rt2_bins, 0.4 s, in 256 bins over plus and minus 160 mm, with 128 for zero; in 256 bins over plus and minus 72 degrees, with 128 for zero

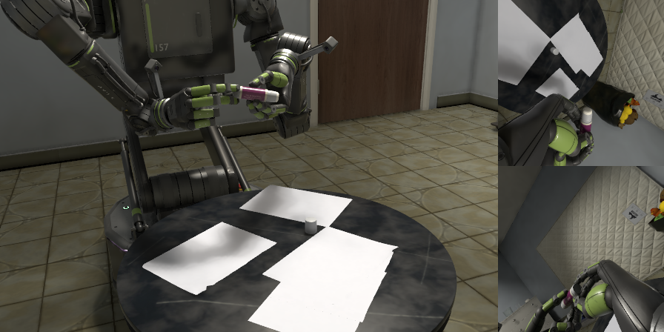R 458 28 677, 35 94 6, 88 -35 32, 6, tips 16 38 123, 26 69 128, 5 48 121, -10 43 56, -22 42 51. L 468 67 676, 56 -81 20, -34 0 94, 15, tips 19 -30 124, 21 -62 126, 6 -58 124, -10 -43 56, -22 -42 51. Camera 1306 -210 869, -89 28 -35, 31 95 -5

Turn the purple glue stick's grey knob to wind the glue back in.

0 127 128 128 94 49 136 255 129 136 126 126 118 124 128 128 128 128 128 128 128 128 128 128 128 128 128 128 128 254 127 128 127 128 129 127 128 127 128 128 128 128 128 128 128
